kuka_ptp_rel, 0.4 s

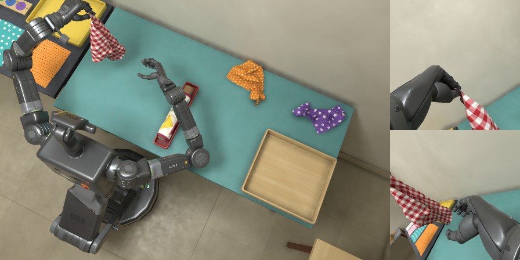R joints 74 48 -44 108 97 -43 67, 522 -57 285, -17 95 -26, 98 17 0, 50, tips 15 14 124, 21 79 125, 4 80 125, -13 80 122, -28 82 109. L joints 126 38 -56 89 68 -80 43, 559 155 522, 55 -26 -80, -80 12 -59, 0, tips 15 -41 125, 22 -51 126, 4 -47 125, -12 -47 121, -28 -49 109. Torso joints 185. Base. Camera -3 -558 1626, 26 11 -96, 42 -91 1

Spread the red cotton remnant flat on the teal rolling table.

R: PTP_REL {A1 0.58, A2 -2.93, A3 0.41, A4 -3.46, A5 3.83, A6 -2.21, A7 -4.07}
R: GRIP(49.8)
R: SET_index({index_x 0.0, index_y -1.2, index_z 0.0})
R: SET_middle({middle_x 0.0, middle_y -1.1, middle_z 0.0})
R: SET_ring({ring_x 0.0, ring_y -1.2, ring_z 0.0})
R: SET_little({little_x 0.0, little_y -1.1, little_z 0.0})
